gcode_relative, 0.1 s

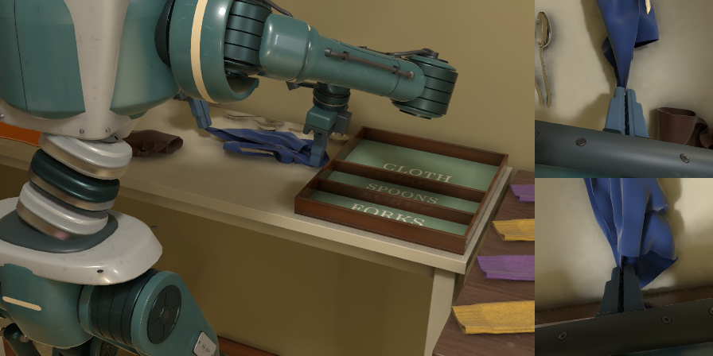R 465 -213 19, 1 17 -99, 100 -3 0, 3. L 488 42 45, 7 -25 -97, -94 32 -15, 2. Base. Camera -886 -650 719, 82 33 -46, 38 -93 1

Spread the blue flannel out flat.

T1 G91 G1 X0.0 Y0.0 Z0.0 A0.0 B0.0 C0.0 S3.3
T2 G91 G1 X0.2 Y2.5 Z0.0 A0.0 B0.0 C0.0 S2.8
